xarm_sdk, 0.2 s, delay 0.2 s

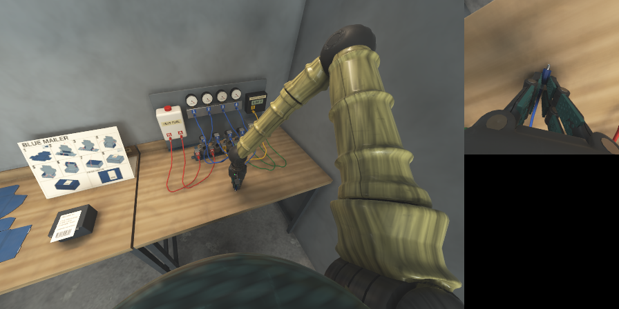R 629 -207 25, 4 -3 -100, 60 80 0, 13. Base. Head -17 44. Camera 129 -24 759, 69 -21 -69, -29 -96 0
arm.set_servo_cartesian([629.0, -207.3, 25.3, 180.0, 3.0, 143.0])
arm.set_gripper_position(95)
base.move(0.0, 0.0, 0.0)
head.move(-16.9, 43.9)

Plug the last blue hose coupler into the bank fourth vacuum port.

arm.set_servo_cartesian([629.5, -207.0, 55.9, 180.0, 3.0, 141.0])
arm.set_gripper_position(0)
head.move(-16.8, 43.9)
